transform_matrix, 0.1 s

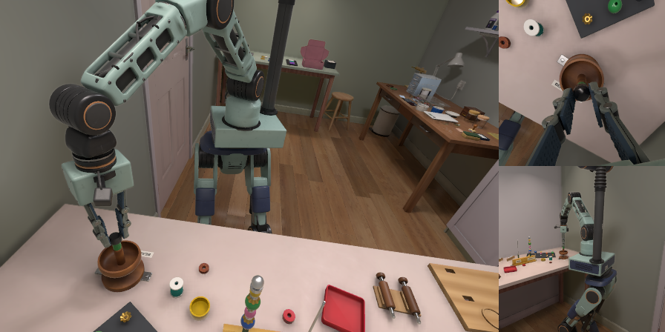R 498 -363 930, 1 0 -100, 55 -83 0, 26. Base. Camera 915 -210 1389, -80 24 -55, 21 97 13
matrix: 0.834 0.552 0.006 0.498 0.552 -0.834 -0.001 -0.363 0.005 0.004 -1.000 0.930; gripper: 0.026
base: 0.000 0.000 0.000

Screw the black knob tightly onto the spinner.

matrix: 0.871 0.492 0.006 0.498 0.492 -0.871 -0.001 -0.363 0.005 0.004 -1.000 0.929; gripper: 0.018
